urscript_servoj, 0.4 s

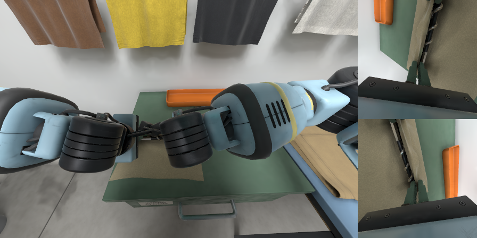R joints 133 15 -93 123 55 -96 16, 487 -6 842, 65 2 -76, 76 1 65, 7. L joints 139 38 -101 138 55 -89 13, 481 130 841, 65 0 -76, -76 -1 -65, 6. Torso joints 253. Base. Head 0 45. Camera 241 0 1155, 71 0 -71, 0 -100 0
servoj([2.3152, 0.2703, -1.6298, 2.1547, 0.9682, -1.6811, 0.2751]) # right
rq_move(239) # right
servoj([2.4288, 0.6642, -1.7561, 2.4159, 0.9605, -1.5521, 0.2336]) # left
rq_move(240) # left
set_torso([0.253])
set_base([0.000, 0.000, 0.0000])
set_head([-0.0016, 0.7855])

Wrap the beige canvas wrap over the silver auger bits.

servoj([2.3130, 0.2700, -1.6293, 2.1751, 0.9692, -1.6948, 0.2921]) # right
servoj([2.4246, 0.6599, -1.7560, 2.4353, 0.9575, -1.5672, 0.2530]) # left
set_head([-0.0032, 0.7828])
